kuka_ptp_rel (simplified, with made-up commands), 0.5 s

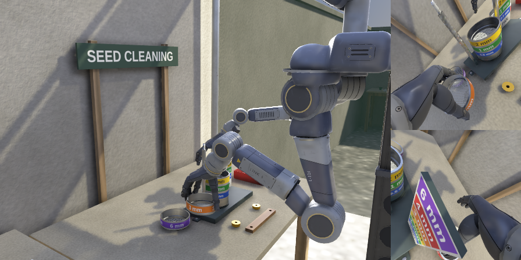R joints 49 63 -90 77 68 -47 -6, 581 -185 107, 0 1 -100, 83 56 0, 96, tips 15 -18 120, 21 113 121, 4 113 121, -12 113 118, -28 110 98. L joints -10 -7 14 123 13 -80 -17, 393 183 116, 0 1 -100, -96 27 0, 96, tips 15 12 123, 21 -106 124, 3 -100 126, -13 -97 122, -27 -99 105. Torso joints 610. Base. Camera -139 1008 561, 55 -81 -21, -83 -56 0

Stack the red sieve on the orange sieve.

R: PTP_REL {A1 2.83, A2 -3.89, A3 1.12, A4 -10.38, A5 11.70, A6 1.20, A7 -24.33}
L: PTP_REL {A1 -13.20, A2 5.21, A3 -16.02, A4 4.24, A5 -19.04, A6 -8.43, A7 24.56}
L: GRIP(85.0)
L: SET_ring({ring_x 1.0, ring_y -3.9, ring_z -1.0})
SET_torso({t1 0.9})
